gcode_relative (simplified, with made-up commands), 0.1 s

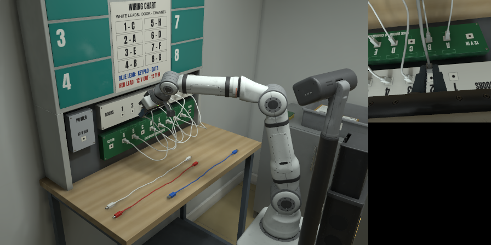R 641 173 234, 67 -6 -74, 8 100 0, 11. Base. Camera -236 1134 774, 52 -75 -41, -81 -58 2

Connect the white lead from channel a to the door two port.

G91 G1 X2.0 Y-0.7 Z-0.2 A0.0 B0.0 C0.0 S0.0
